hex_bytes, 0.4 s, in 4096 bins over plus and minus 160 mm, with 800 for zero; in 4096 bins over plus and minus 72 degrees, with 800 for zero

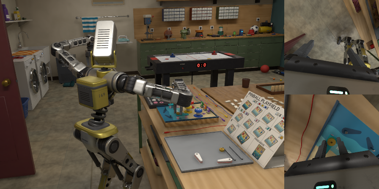R 227 659 1552, 0 100 0, -80 0 59, 34. L -414 389 1955, 0 100 0, 76 0 -66, 110. Base. Camera 748, -1 32 95, 100 3 0

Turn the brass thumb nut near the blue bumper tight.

7FD8048017FE80065CDB5800800800800800800000800800800
